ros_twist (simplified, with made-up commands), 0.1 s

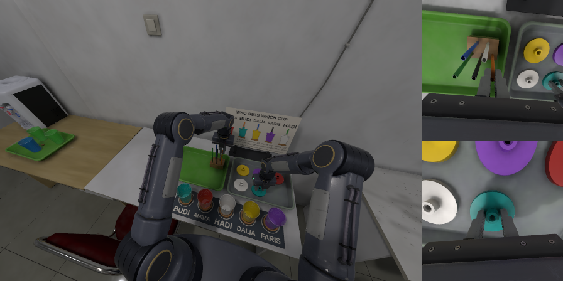R 502 -140 25, 0 0 -100, 25 -97 0, 28. L 595 106 170, 0 0 -100, 0 -100 0, 7. Base. Camera 53 22 789, 69 19 -70, 27 -96 0

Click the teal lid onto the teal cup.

right_twist: {linear: {x: 0.000, y: 0.000, z: 0.000}, angular: {x: 0.00, y: 0.00, z: 0.00}}
right_gripper: {position: 0.013}
left_twist: {linear: {x: 0.000, y: 0.000, z: 0.000}, angular: {x: 0.00, y: 0.00, z: 0.00}}
left_gripper: {position: 0.000}
cmd_vel: {linear: {x: 0.000, y: 0.000}, angular: {z: 0.00}}
